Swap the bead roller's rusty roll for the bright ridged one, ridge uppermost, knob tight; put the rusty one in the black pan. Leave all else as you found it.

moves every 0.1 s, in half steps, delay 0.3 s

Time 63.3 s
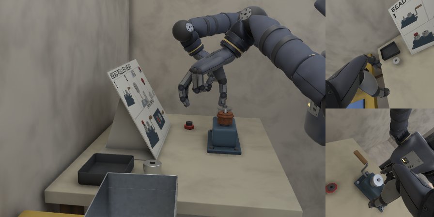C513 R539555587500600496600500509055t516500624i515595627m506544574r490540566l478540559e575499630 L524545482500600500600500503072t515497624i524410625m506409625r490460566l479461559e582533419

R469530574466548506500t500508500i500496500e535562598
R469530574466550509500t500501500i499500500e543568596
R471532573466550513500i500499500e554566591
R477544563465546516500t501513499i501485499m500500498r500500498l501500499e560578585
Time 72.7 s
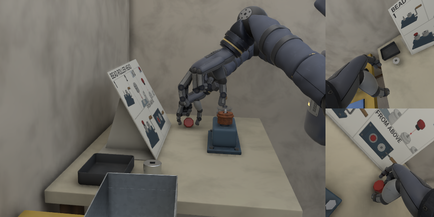C513 R525595615500599513400500499034t515513624i515580625m506544574r490540566l479539560e597520669 L524546482500600500600500503072t515497624i524410625m506409625r490460566l479461559e583532419

R500500504500508500500t500503500i500497500
R499498510500514500500t500510500i500495500
R498498508500510500500t500506500i500495500
Rt500504500i500494500 L502500503
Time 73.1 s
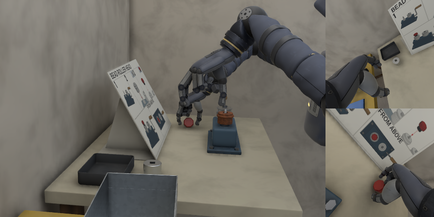C513 R525595615500599514400500500034t515513624i515580625m506544574r490540566l479539560e597520668 L524545483500600500600500503072t515497624i524410625m506409625r490460566l479461559e582532419

Rt500503500i500494500 L508502521500508500500
L514504543500516500500
Rt501507499i501493499 L522508568500524500500
R501500502498500501500t502521495i503479495m500500497r500500497l500500498 L529510588500530500500
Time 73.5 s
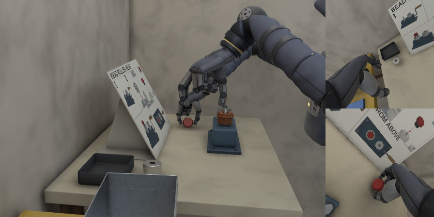C513 R524594616501599514400500506025t515519624i515575626m506544574r490540566l479539560e597520668 L524546483500600500600500503072t515497624i524410625m506409625r490460566l479461559e582532419

R502494503488500500500t503532490i505469489 L533512599500534500500
R500486504478498502500t502527492i504473491m500500497r500500497l501500497 L536512604500538500500
R500486507463498501500t502525493i503474492m500500497r500500497 L537510606500538500500
R501492509449496500500t502523494i501477493m500500497r500500497l501501498 L537510606500538500500e447488552
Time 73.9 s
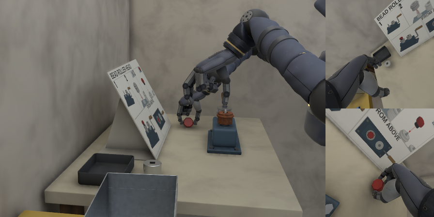C513 R524594616501599513400500506022t515521624i515572626m506544573r490540565l479539559e598521669 L529547499500600500599500484072t515497624i524410625m506409625r490460566l479461559e574531425

R502496511443496501500t502522494i501478494m500500497r500500497l500500498 L535512607502538499500
R502500511442496500500t502520495i501481495m500500497r500500497l500500498 L534512605502538499500
R501502509442496500500t501517496i501483496m500500497l500500498 L536514604500536500500
R500504507442496500500t501516497i501485497m500500497r500501497l500501498 L536516604500534500500
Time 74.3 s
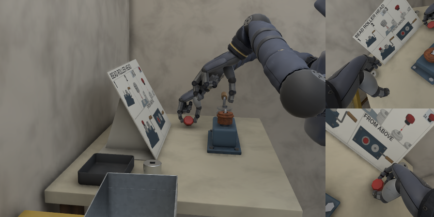C513 R524592616500599483400500504022t515521624i516572625m506544569r490540561l479540556e611528677 L537550521500600499590500456072t515497624i524410625m506409625r490460566l479461559e563529436

R501510506444498500500t501514497i501486497m500500497l500501498 L535522602502524499500
R499514505447498501500t501513498i502487498l500501498 L532528597502512499500e459492584
R500516504458498499500t501512498i502488498m500501498r500501499 L526528580
R499514503469498499500t501511498i502489498l500501499 L518522559
